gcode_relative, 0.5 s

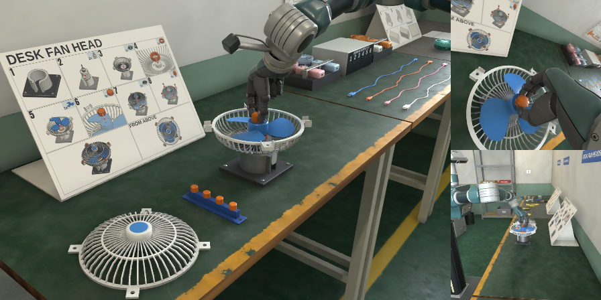R 522 19 134, 1 1 -100, 79 -61 0, 19, tips 14 30 124, 24 64 125, 7 64 125, -10 42 57, -22 41 51. Base. Camera -6 750 478, 58 -69 -43, -76 -65 2

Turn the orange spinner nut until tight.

G91 G1 X-0.6 Y-0.6 Z-1.3 A0.2 B-0.2 C-55.2 S4.0
M100 (thumb) 0.9 -0.2 0.1
M100 (ring) -0.3 1.2 -1.1
